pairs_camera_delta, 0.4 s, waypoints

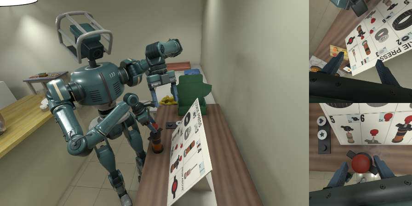R -3 130 808, 54 71 46, 7 50 -86, 65. L 50 -6 619, 23 95 20, 91 -28 29, 80. Base. Camera 698, -13 -86 -50

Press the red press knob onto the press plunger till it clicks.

R: position x=-34 y=-19 z=-22 rotation rx=-2.1 ry=-1.8 rz=-0.5 | L: position x=+0 y=+0 z=+0 | base forward=+0 left=+0 turn_left=+0.0
